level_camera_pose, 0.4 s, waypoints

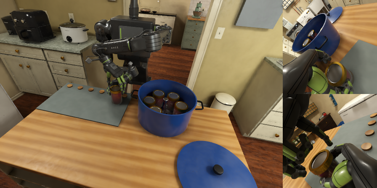R -129 520 692, 6 31 -95, -100 1 -5, 61, tips 16 9 124, 23 86 126, 7 85 125, -10 43 56, -22 42 51. L -130 466 686, 2 100 0, -86 2 51, 82, tips 15 2 124, 24 -96 125, 6 -95 126, -10 -40 66, -22 -40 59. Base. Camera 596, 3 60 80, 100 -5 0
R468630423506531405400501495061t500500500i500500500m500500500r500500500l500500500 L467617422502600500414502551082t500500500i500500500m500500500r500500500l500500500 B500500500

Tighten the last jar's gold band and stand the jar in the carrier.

R468630423506531405400501495046t500532494i499486499m499484497r499500501 L468620422501600499414502551083
